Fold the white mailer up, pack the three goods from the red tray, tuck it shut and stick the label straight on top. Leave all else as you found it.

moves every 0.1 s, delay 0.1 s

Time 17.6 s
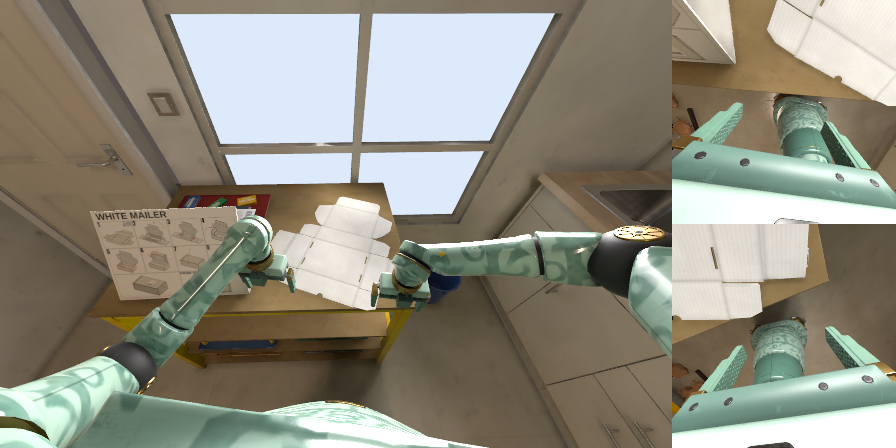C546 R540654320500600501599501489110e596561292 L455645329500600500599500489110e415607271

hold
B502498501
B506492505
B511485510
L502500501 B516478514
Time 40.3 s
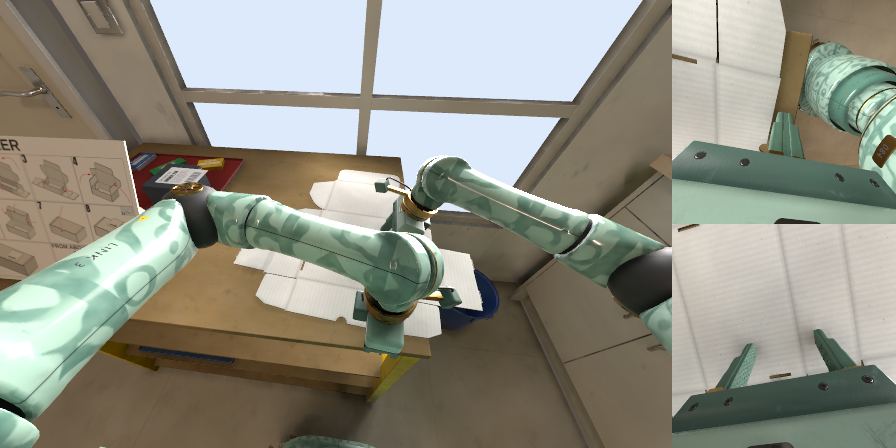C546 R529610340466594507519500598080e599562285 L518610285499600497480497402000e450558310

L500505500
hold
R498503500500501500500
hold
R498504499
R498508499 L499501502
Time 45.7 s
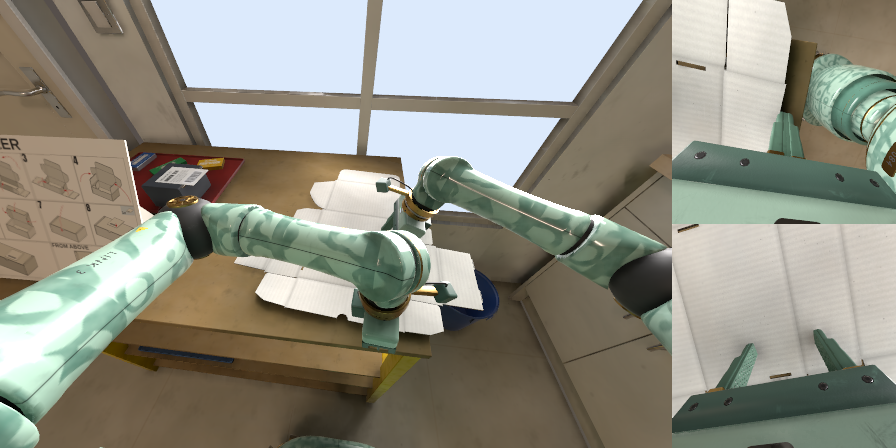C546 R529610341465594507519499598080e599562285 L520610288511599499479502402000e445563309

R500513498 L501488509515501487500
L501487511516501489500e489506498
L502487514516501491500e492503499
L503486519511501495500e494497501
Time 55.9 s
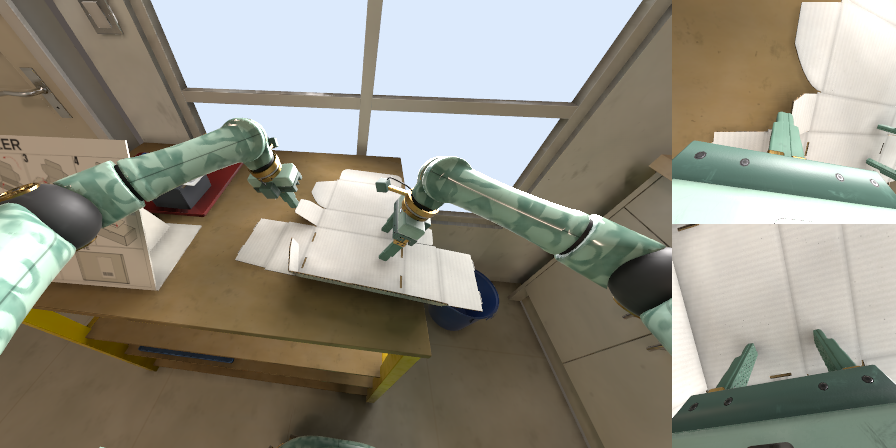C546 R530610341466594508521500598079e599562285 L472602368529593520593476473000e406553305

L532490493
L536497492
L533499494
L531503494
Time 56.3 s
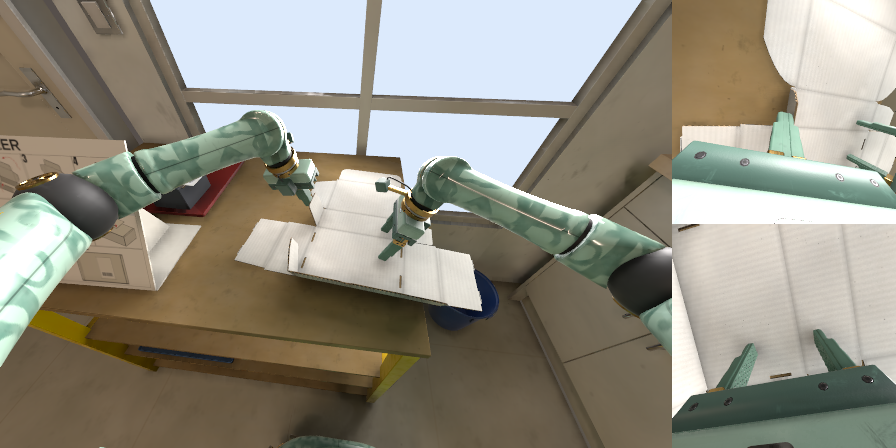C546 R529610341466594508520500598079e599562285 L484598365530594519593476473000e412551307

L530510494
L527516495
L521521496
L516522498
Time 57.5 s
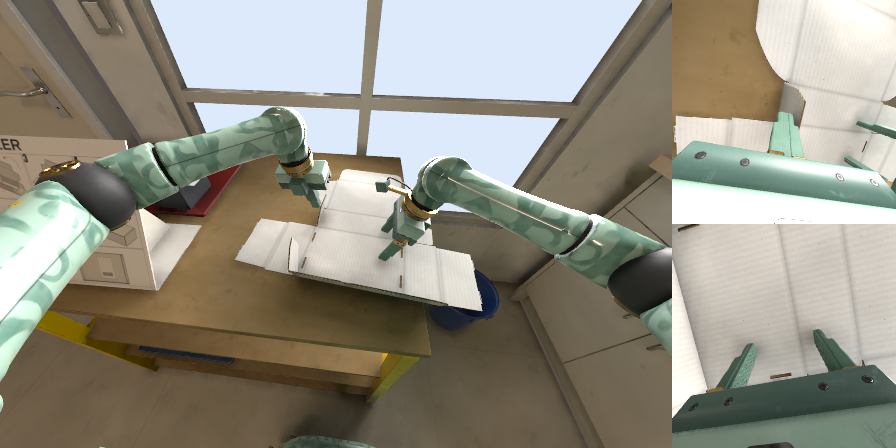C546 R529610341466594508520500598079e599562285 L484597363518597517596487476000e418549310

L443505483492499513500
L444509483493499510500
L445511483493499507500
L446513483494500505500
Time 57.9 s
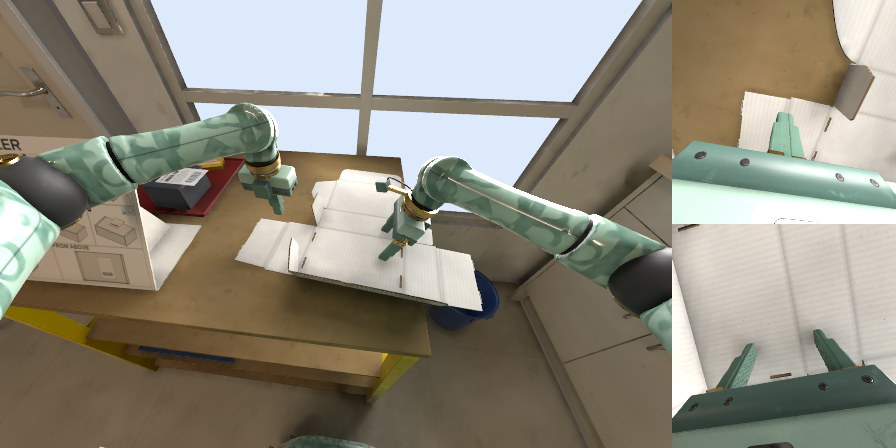C546 R529610341466594508520500598079e599562285 L461599356501600507598501478000e407544306

L450519484495500503500
L456523487496500503500
L473524493497500502500
L490521499
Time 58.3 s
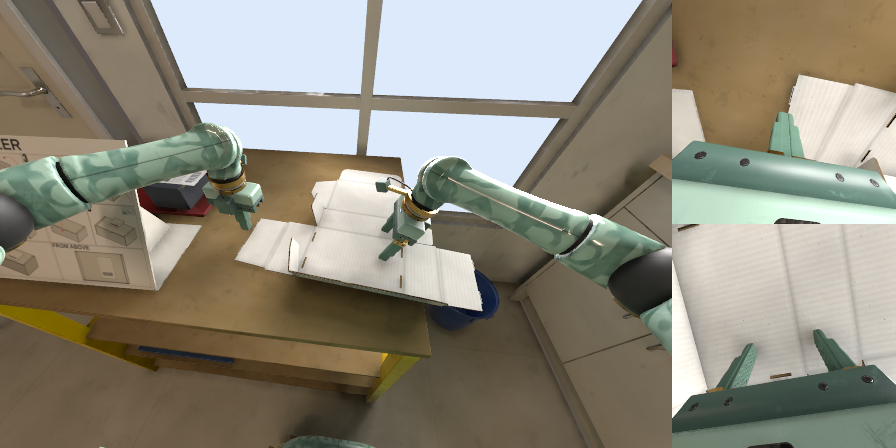C546 R529610341466594508520500598079e599562285 L442606349496600502598504478000e394546298

L499516501
L500512501
hold
hold
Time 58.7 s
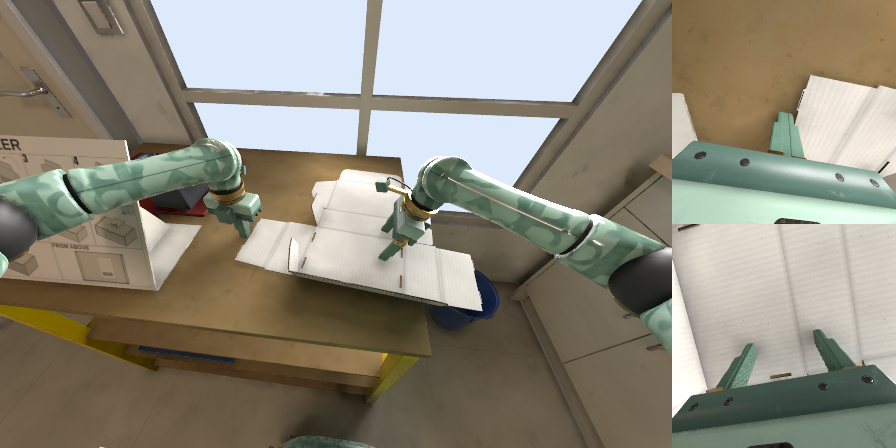C546 R529610341466594508520500598079e599562285 L441612349496600501598504478000e393550297

L500504501
L500505501
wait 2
R498513500 L500504502
R498513499 L502502503
L505502502
L508502501
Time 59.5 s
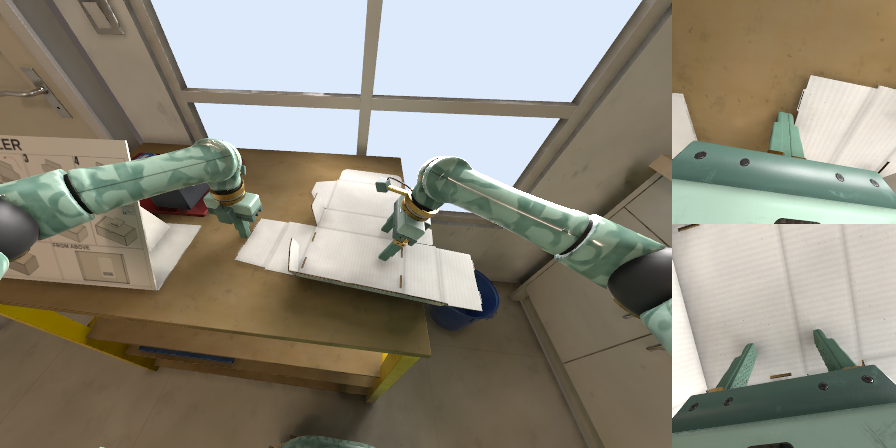C546 R529610341466594508521499598079e599562285 L441612349496600501597504478000e393550298

L507502500
hold
hold
L504502500
L505502500
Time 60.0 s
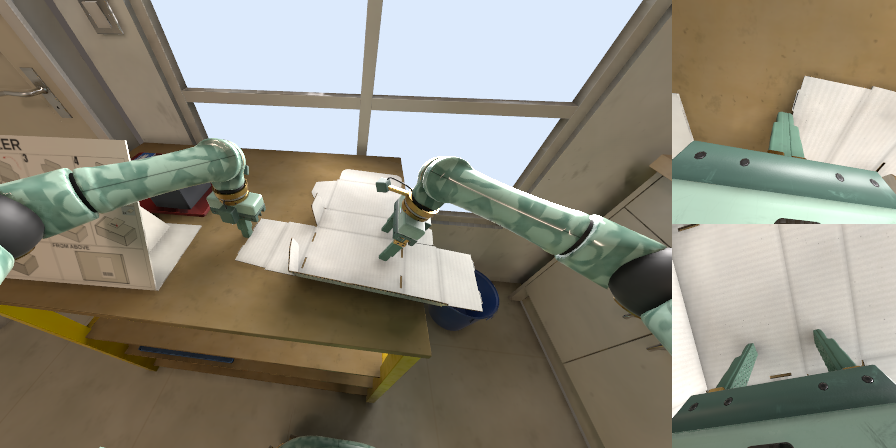C546 R529610341466594508520499598079e599562285 L442612349496600501598504478000e394550298

hold
hold
hold
L505501500
L505498500503501497500
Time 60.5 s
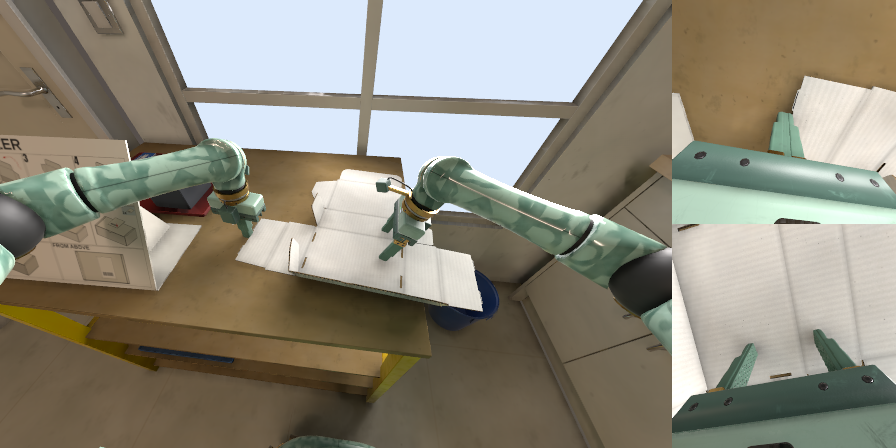C546 R530610341466594508520499598079e599562285 L443612349495600501598505479000e394550298

L505494500506501495500
L505490500508501494500
L506489500508501494500
L507488499508501494500
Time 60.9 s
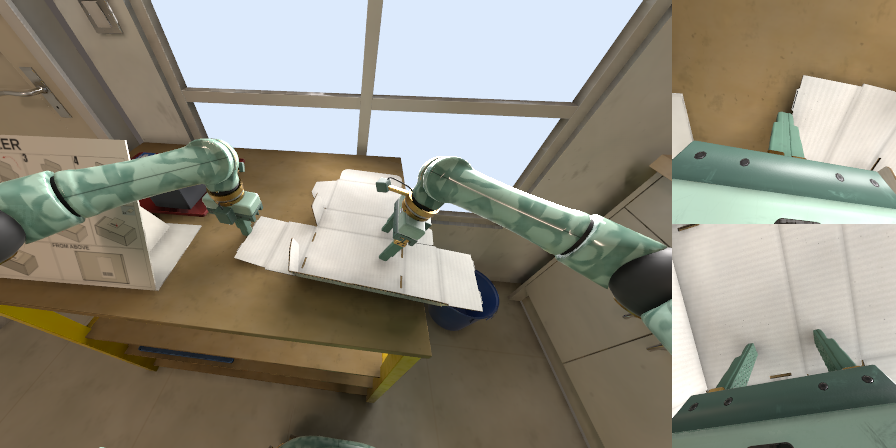C546 R530610341466594508520500598079e599562285 L443609349500599510598502478000e391549295

L507486499506501493500
L509485499504501493500
L511484499503501493500
L514483498503501493500
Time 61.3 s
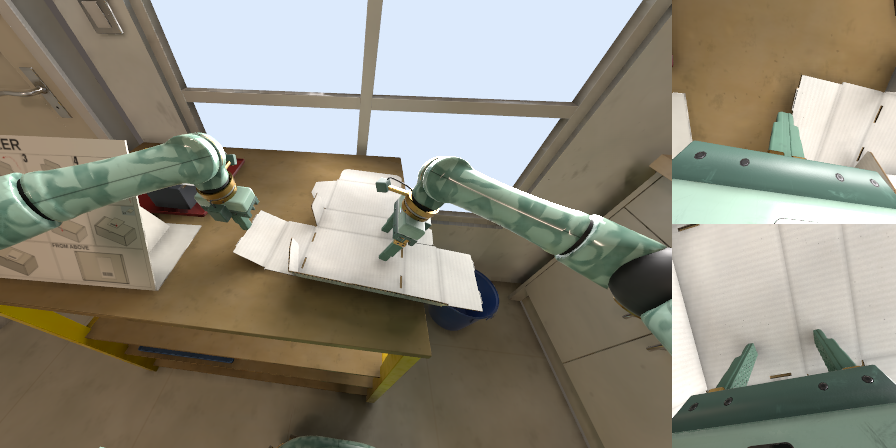C546 R530610341466594508520499598079e599562285 L445603349508598519597496477000e386548291

L516485497502502494500
L513491498
L507497499
hold
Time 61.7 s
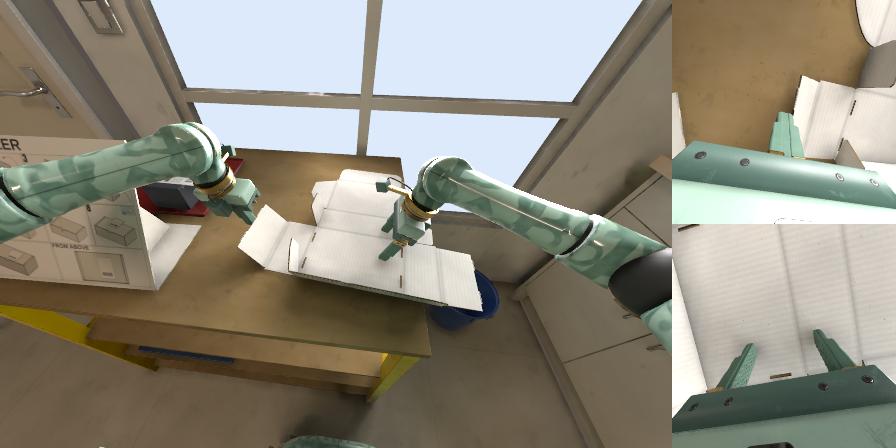C546 R529610341466594508520499598079e599562285 L449598348514597522597491476000e385547291

hold
L513496498500501496500
L523493496500501494500
L529495494499502494500
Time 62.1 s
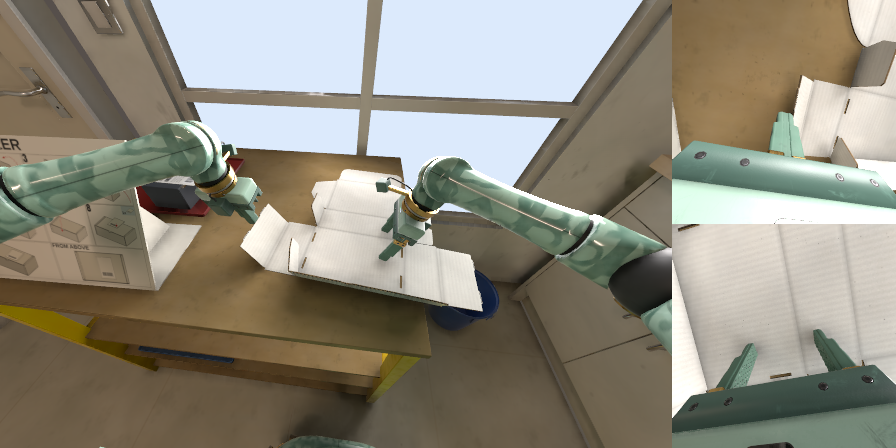C546 R529610341466594508520499598079e599562285 L452596347518596522596488475000e385547291

L529499494499502494500
L528503495498502494500
L522506496498502492500
L507512500496504486500
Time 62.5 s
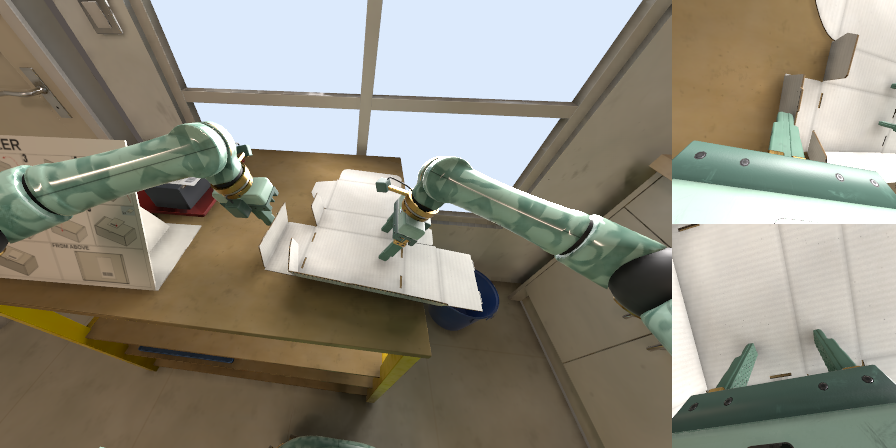C546 R529610341466594508520499598079e599562285 L463596345526594520594480473000e388548294

L490518503495505481500
L484522505495506479500
L489521504496505480500
L497509502499503487500
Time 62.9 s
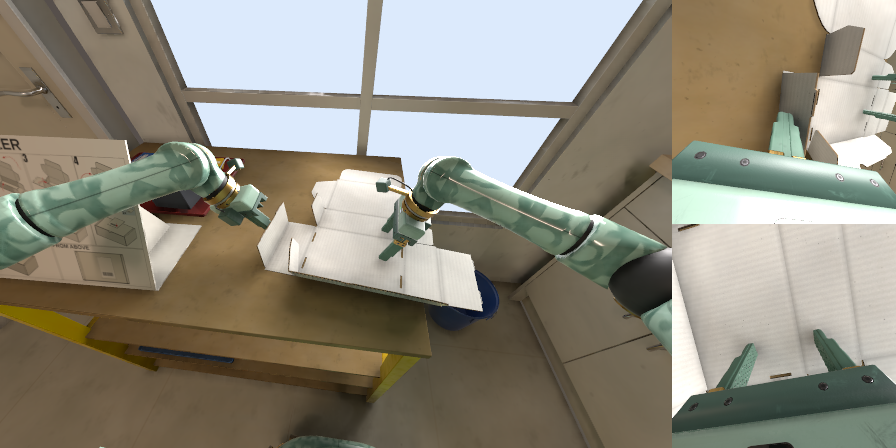C546 R530610341466594508520499598079e599562285 L461603345551585511583454468000e384555288

L504495500501501495500
L509487499502500500500
L511486499503499503500
L513485498503498504500
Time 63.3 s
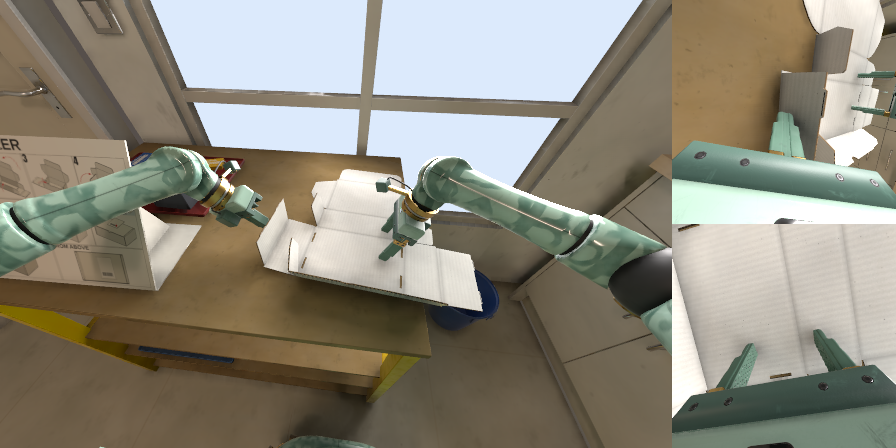C546 R529610341466594508520499598079e599562285 L462601345557582511579449466000e382557285

L516485498503498504500
L521486497503499504500
L524487496503499504500
L526489495502498505500
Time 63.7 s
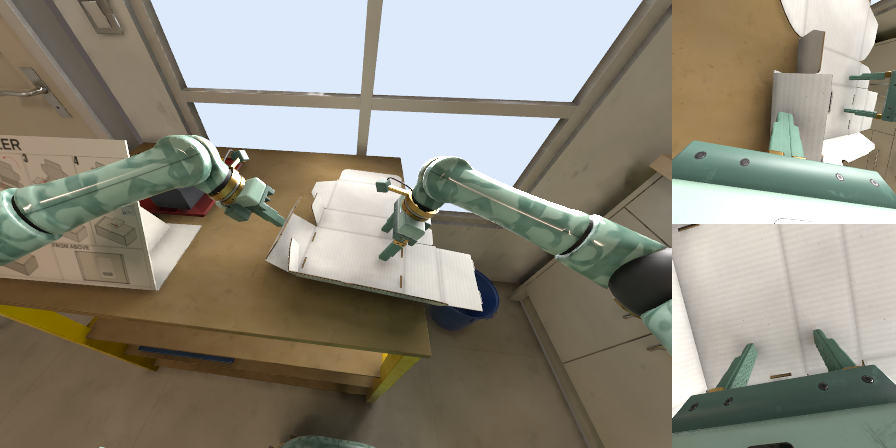C546 R529610341466594508520499598079e599562285 L469594344551584517583456466000e384554289

L528491495502498506500
L527494495501498507500
L524495495499498507500
L514490498498498508500
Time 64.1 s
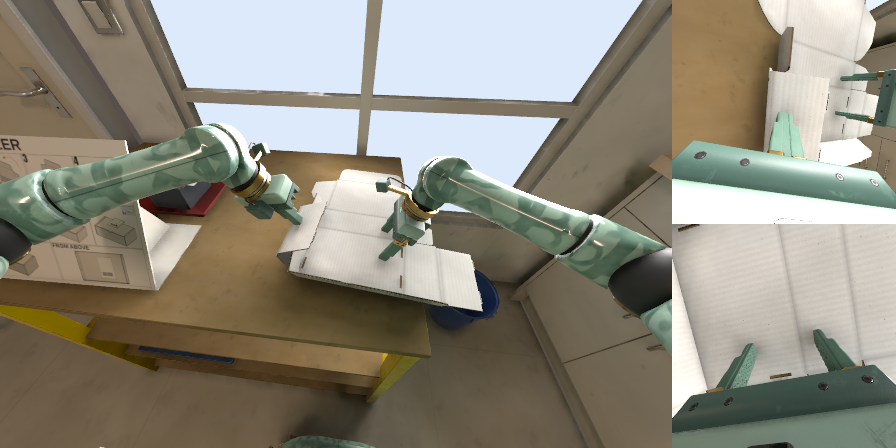C546 R529610341466594508520499598079e599562285 L480591341543588521588465468000e392551296

L504483500498498509500
L499477501497497511500
L500473501497497512500
L503470501498497512500
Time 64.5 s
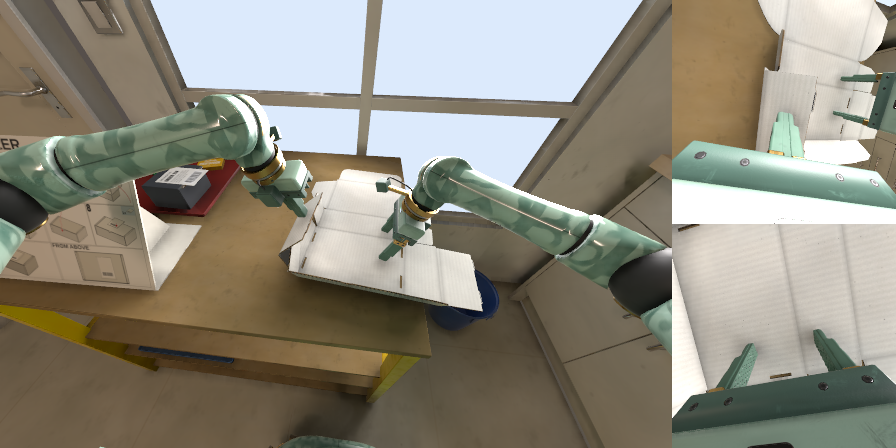C546 R529610341466594508520499598079e599562285 L482583340529594519593476472000e399543302

L507471499498498512525
L523487494497498511500
R498511499 L539507488497498510540
R498498499 L545522485497499510529
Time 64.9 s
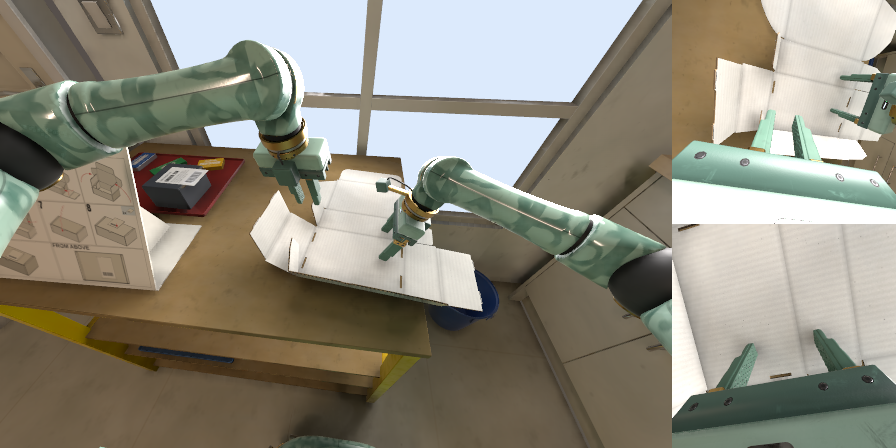C546 R529610341466594508520499598079e599562285 L489575338513598516597491476039e411530307

R500484496500500499477 L541529486497499509529
R509472484500500498500 L527540490
R519468468499500496465 L513550493500500501522
R524471460498500495500 L504556497
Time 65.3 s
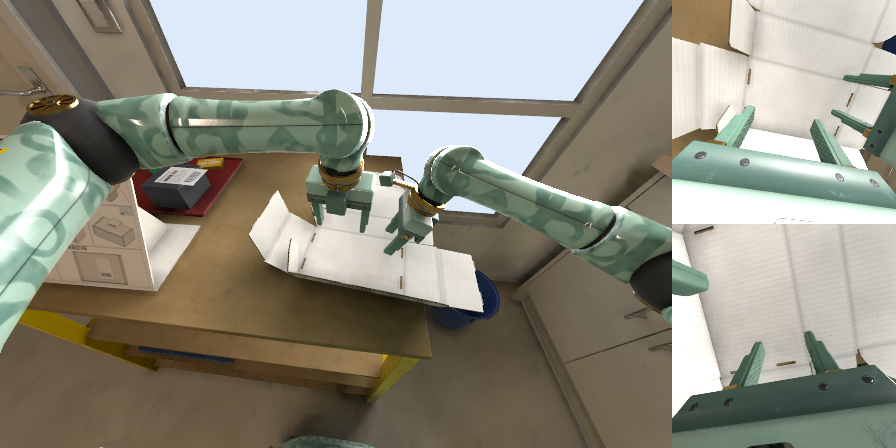C546 R532603335468595507520499598042e602558284 L503589333502599513598501478093e430531312

R526473459498501494476 L501555499
R525475457498501494500 L499543499
R522477453498501494495 L498529499
R513482449498500496500 L498519500
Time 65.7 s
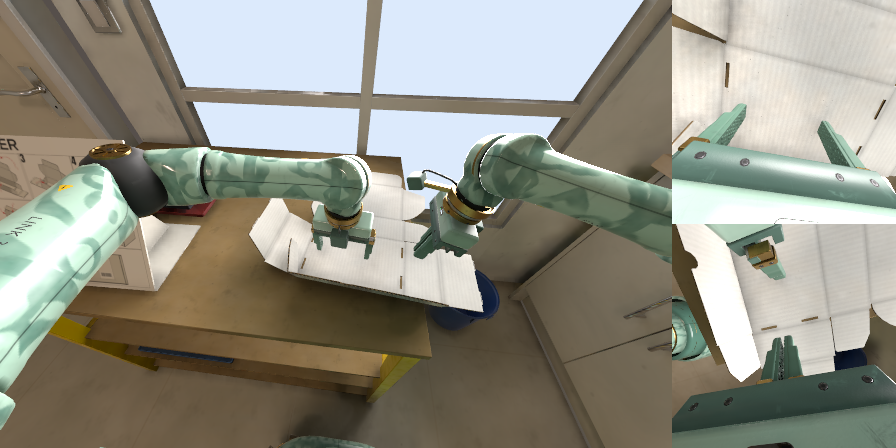C546 R542592318476597507522499598000e614548276 L504609332502599513597501477100e432544312

R503489447498500498500 L499514500
R494496446 L499510500500499500503
R490504449 L499510500500499500503
R491522463
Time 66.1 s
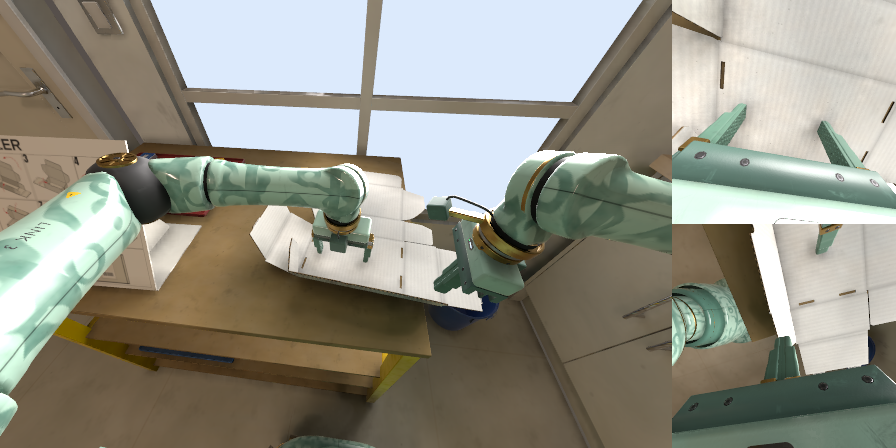C546 R543589296479598506522499597000e622543269 L504611333503599514597500477100e432547313

R494538479
R496542492
R498536500
R500521502
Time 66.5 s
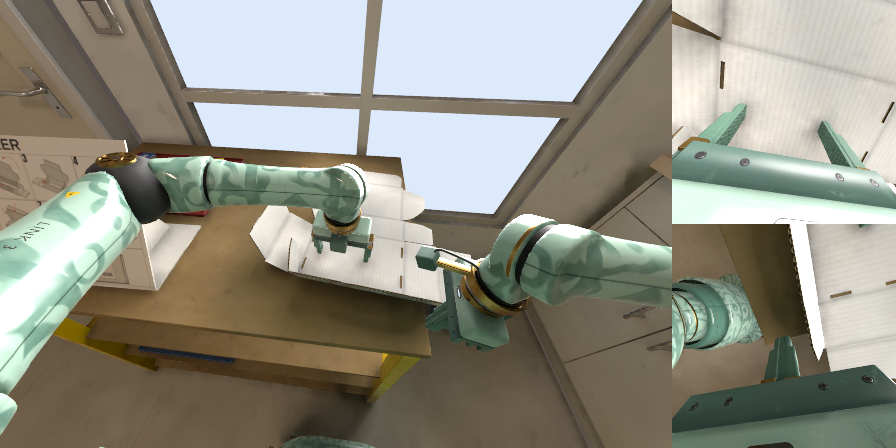C546 R541603288479598505522500598000e622551267 L504611333503599514597500477101e432547312

R500508501
hold
hold
R503500516 L499511500
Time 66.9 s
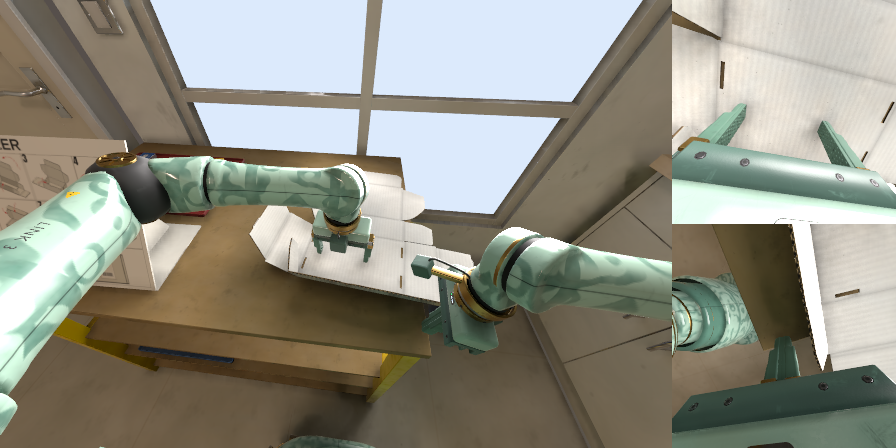C546 R541607289479598505522500598000e622554266 L504611333503599514597500478101e432547313

R506501531 L499512500
R510501535
R513500532
R508500533
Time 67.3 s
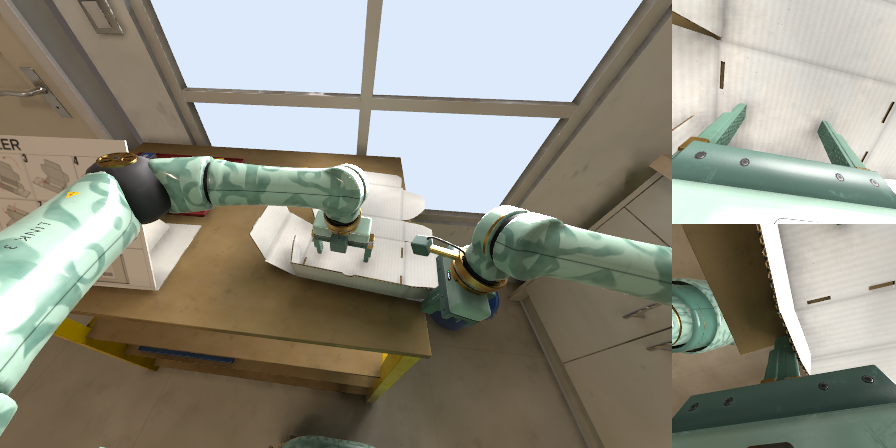C546 R544607300479598505522500598000e621554267 L504611333503599514597500478101e432547313

R499500535
R486500534
R476500529
R471500519
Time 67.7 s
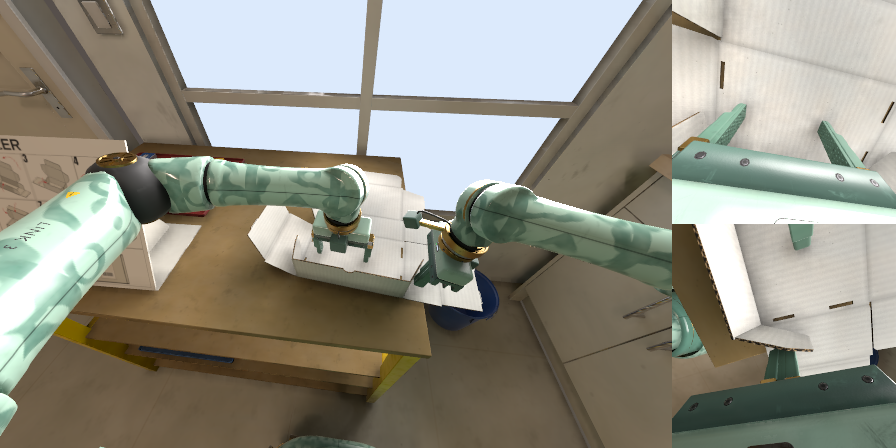C546 R541607313479598504522500598000e617554273 L504611333503599514597500478101e432547313

R471500509
R473500500
R475500494
R482500493
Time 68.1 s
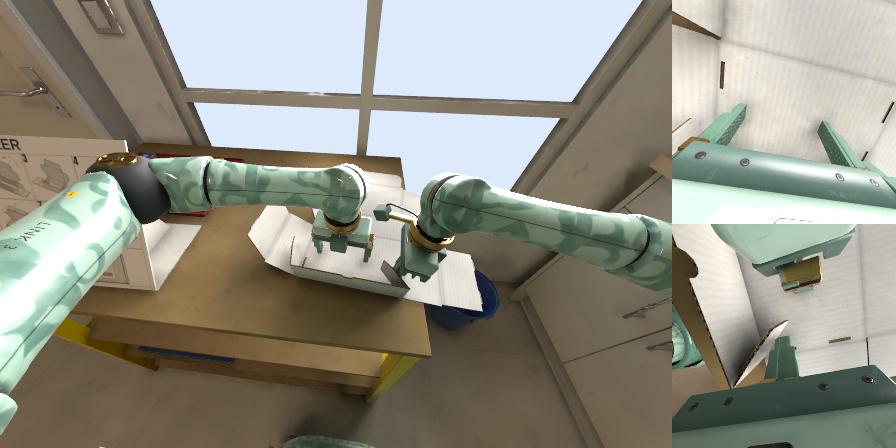C546 R530607316479598505522500598000e607555282 L504611333503599514597500478101e432547313

R492500495500501500500
R509497504498509501500
R524493511496519501500
R533491508493530501500
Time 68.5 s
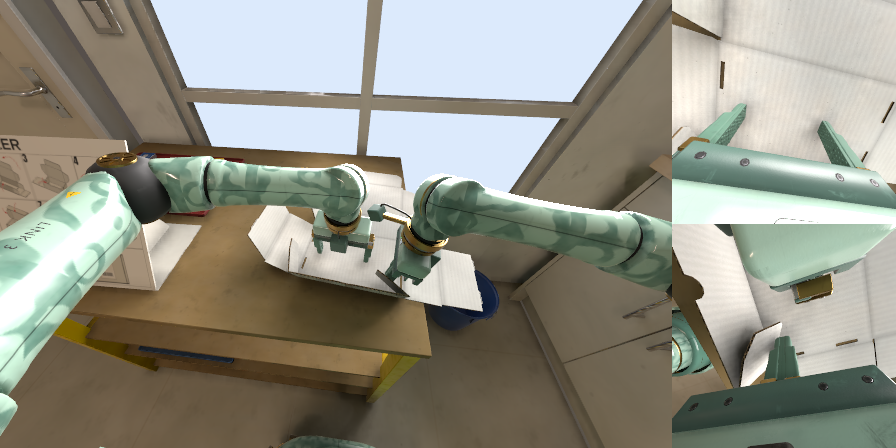C546 R529606315479598505531502595000e606554283 L504611333503599514597500478101e432547313

R535490501492538501500
R534492506493541499500
R533495517495542496500
R531498526495542493500
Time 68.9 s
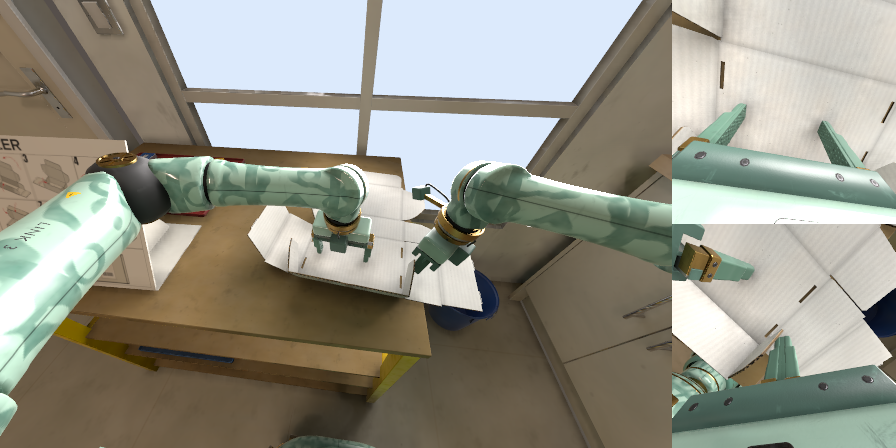C546 R544602318482598506576509565000e614548277 L504611333503599514597500478101e432547313

R531498529496541492500
R530500530496541492500
R528503531496539492500
R527510536496531494500
